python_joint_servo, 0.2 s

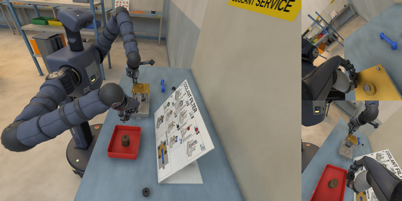R joints 96 77 -70 100 126 -91 -48, 428 -336 1043, 0 0 -100, 18 98 0, 22, tips 15 29 124, 23 66 125, 7 66 125, -10 43 56, -22 42 51. L joints 144 -8 -129 97 147 -94 173, 381 36 999, 0 0 -100, 31 -95 0, 26, tips 15 -25 124, 24 -66 125, 7 -66 126, -10 -41 66, -22 -39 60. Torso joints 591. Base. Camera 571 -768 1497, -7 78 -62, 99 14 6
right.servo_j([1.670, 1.347, -1.230, 1.752, 2.198, -1.584, -0.839])
right.gripper.move(0.022)
right.move_thumb(0.015, 0.029, 0.124)
right.move_index(0.023, 0.066, 0.125)
right.move_middle(0.007, 0.066, 0.125)
right.move_ring(-0.010, 0.043, 0.056)
right.move_little(-0.022, 0.042, 0.051)
left.servo_j([2.520, -0.132, -2.257, 1.695, 2.574, -1.633, 3.014])
left.gripper.move(0.026)
left.move_thumb(0.015, -0.025, 0.124)
left.move_index(0.024, -0.066, 0.125)
left.move_middle(0.007, -0.066, 0.126)
left.move_ring(-0.010, -0.041, 0.066)
left.move_little(-0.022, -0.039, 0.060)
torso.move(0.591)
base.move(0.000, 0.000, 0.000)

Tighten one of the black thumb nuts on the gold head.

right.servo_j([1.672, 1.344, -1.229, 1.751, 2.198, -1.586, -0.836])
right.gripper.move(0.007)
right.move_thumb(0.016, 0.046, 0.119)
right.move_index(0.021, 0.054, 0.122)
right.move_middle(0.007, 0.059, 0.123)
right.move_little(-0.021, 0.041, 0.051)
left.servo_j([2.467, -0.053, -2.122, 1.787, 2.355, -1.650, 2.925])
left.gripper.move(0.025)
left.move_thumb(0.015, -0.024, 0.124)
left.move_index(0.024, -0.064, 0.125)
left.move_middle(0.007, -0.066, 0.125)
left.move_little(-0.021, -0.039, 0.059)
